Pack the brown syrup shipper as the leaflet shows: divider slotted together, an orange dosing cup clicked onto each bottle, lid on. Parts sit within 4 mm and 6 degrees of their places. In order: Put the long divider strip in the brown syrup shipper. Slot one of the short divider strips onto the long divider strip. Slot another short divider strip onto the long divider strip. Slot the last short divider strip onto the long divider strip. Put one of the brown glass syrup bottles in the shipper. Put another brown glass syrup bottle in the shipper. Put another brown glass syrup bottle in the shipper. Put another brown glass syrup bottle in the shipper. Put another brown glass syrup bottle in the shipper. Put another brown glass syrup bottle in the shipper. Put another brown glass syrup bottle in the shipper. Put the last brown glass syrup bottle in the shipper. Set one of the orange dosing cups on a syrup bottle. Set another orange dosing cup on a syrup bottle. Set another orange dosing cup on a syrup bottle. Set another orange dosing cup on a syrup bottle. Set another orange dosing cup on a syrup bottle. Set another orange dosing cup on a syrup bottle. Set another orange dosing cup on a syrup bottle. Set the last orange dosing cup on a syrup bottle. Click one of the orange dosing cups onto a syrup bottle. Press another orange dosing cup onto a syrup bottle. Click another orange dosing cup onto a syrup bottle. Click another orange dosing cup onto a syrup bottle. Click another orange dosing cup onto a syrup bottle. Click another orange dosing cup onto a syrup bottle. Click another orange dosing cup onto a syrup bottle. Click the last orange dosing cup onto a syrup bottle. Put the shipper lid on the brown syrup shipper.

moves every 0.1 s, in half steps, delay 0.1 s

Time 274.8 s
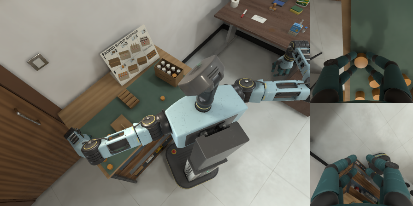C561 R671745423500600500503500400020t519482631i519518631m481518631r481482631e652678350 L353780329500600500565500576017t519517631i519483631m481484631r481517631e409687295

Lt500496500i500505500m500505500r500495500
L500500500t500496500i500505500r500495500
Lt500499499i500503499m500502499r500498499
Lt500496498i500507497m500507497r500493497
Lt500494497i500510495m500510495r500490495
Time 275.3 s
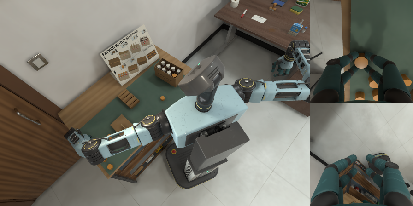C561 R671745423500600500503500400020t519482631i519518631m481518631r481482631e652678350 L353780329500600500565500576013t519515631i519486632m481485632r481514632e409687295

Lt500494498m500510496r500491496
L502496500m500508497
L509474505i500508497
L520452517
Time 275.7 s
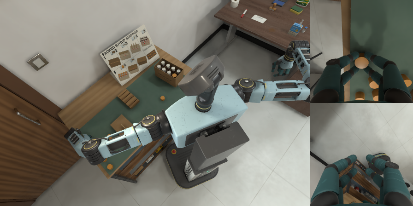C561 R670745423500600500503500400020t519482631i519518631m481518631r481482631e652678350 L353780330500600500565500576010t519514630i519487630m481487630r481513630e409686295

L548440536e515482461
L574440557
L592448572
L598456576
